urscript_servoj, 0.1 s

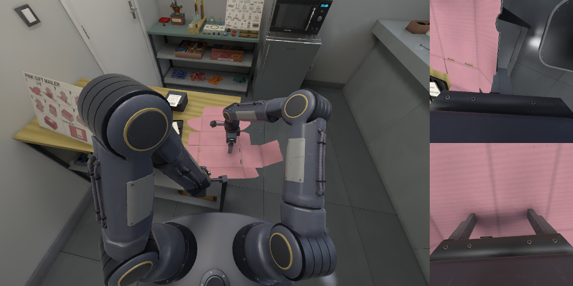R joints -4 61 13 79 -40 53 -51, 546 -79 15, 0 0 -100, 100 1 0, 100. L joints -52 43 -14 140 -107 21 56, 316 56 49, 39 1 -92, -92 -1 -39, 0. Torso joints 553. Base. Head 0 54. Camera 42 -1 716, 58 0 -81, 0 -100 0
servoj([-0.0758, 1.0613, 0.2294, 1.3779, -0.7052, 0.9230, -0.8854]) # right
rq_move(24) # right
servoj([-0.9045, 0.7448, -0.2513, 2.4417, -1.8732, 0.3702, 0.9706]) # left
rq_move(255) # left
set_torso([0.553])
set_base([0.000, 0.000, 0.0000])
set_head([-0.0011, 0.9490])

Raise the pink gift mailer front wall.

servoj([-0.0722, 1.0738, 0.2257, 1.3816, -0.7118, 0.9086, -0.8900]) # right
servoj([-0.9441, 0.6767, -0.3234, 2.3961, -1.7564, 0.3731, 0.8055]) # left
set_base([0.000, 0.000, -0.0002])
set_head([-0.0019, 0.9467])
